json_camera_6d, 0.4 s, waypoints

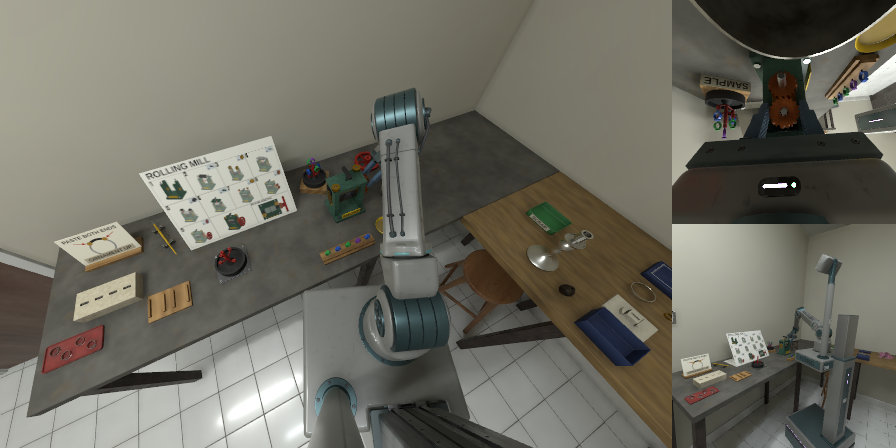R 118 -172 860, -63 64 44, 43 76 -48, 42. Base. Camera 1566, 0 -53 -85
{"arm": {"position": [0.118, -0.172, 0.860], "rotation": [0.640, 0.116, 0.759, 0.432, 0.763, -0.481], "gripper": 0.042}, "base": [0.000, 0.000, 0.000]}

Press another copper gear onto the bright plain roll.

{"arm": {"position": [0.121, -0.174, 0.860], "rotation": [0.642, 0.118, 0.758, 0.429, 0.764, -0.482], "gripper": 0.053}, "base": [0.000, 0.000, -0.005]}
